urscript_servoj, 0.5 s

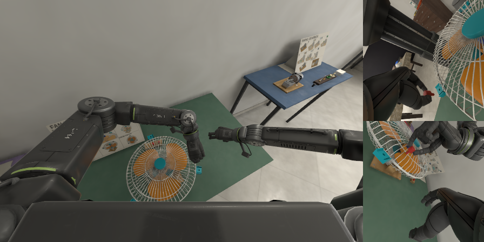R joints 79 66 -121 117 49 -11 -8, 423 -192 212, 32 2 -95, 24 97 10, 61, tips 13 3 105, 20 76 106, 6 76 105, -8 34 55, -18 33 50. L joints 73 14 -103 95 -62 66 63, 309 -71 245, -5 -35 -94, 100 3 -6, 3, tips 13 -28 104, 13 -50 105, 5 -38 53, -8 -36 47, -18 -35 43. Torso joints 870. Base. Head 0 54. Camera 127 -2 790, 58 0 -81, 0 -100 0
servoj([1.3784, 1.1520, -2.1162, 2.0356, 0.8551, -0.1919, -0.1372]) # right
rq_move(62) # right
set_thumb([0.013, 0.003, 0.105]) # right
set_index([0.020, 0.076, 0.106]) # right
set_middle([0.006, 0.076, 0.105]) # right
set_ring([-0.008, 0.034, 0.055]) # right
set_little([-0.018, 0.033, 0.050]) # right
servoj([1.2700, 0.2476, -1.7936, 1.6516, -1.0834, 1.1441, 1.1078]) # left
rq_move(245) # left
set_thumb([0.013, -0.028, 0.104]) # left
set_index([0.013, -0.050, 0.105]) # left
set_middle([0.005, -0.038, 0.053]) # left
set_ring([-0.008, -0.036, 0.047]) # left
set_little([-0.018, -0.035, 0.043]) # left
set_torso([0.870])
set_base([0.000, 0.000, 0.0000])
set_head([0.0014, 0.9486])

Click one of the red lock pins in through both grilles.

servoj([1.3771, 1.1507, -2.1144, 2.0351, 0.8543, -0.1927, -0.1359]) # right
rq_move(61) # right
set_index([0.020, 0.076, 0.105]) # right
servoj([1.1891, 0.1519, -1.8555, 1.5794, -1.1400, 1.1370, 1.0359]) # left
rq_move(255) # left
set_thumb([0.014, -0.039, 0.100]) # left
set_index([0.015, -0.040, 0.101]) # left
set_base([0.000, 0.000, -0.0003])
set_head([0.0042, 0.9501])
